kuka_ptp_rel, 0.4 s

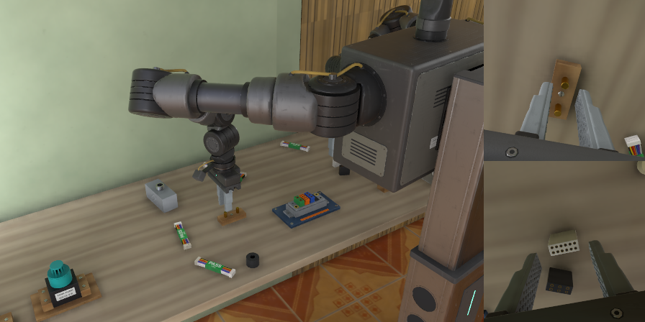R joints 87 26 -116 111 -65 -12 -3, 442 -193 62, 0 -1 -100, -8 -100 1, 52. L joints 90 40 -123 116 -60 -13 66, 422 287 63, -1 0 -100, 99 -11 -1, 26. Torso joints 776. Base. Camera -515 884 858, 70 -50 -51, -59 -81 -3

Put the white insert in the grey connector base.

R: PTP_REL {A1 -2.85, A2 -0.37, A3 -0.60, A4 -2.85, A5 1.80, A6 -1.68, A7 -2.18}
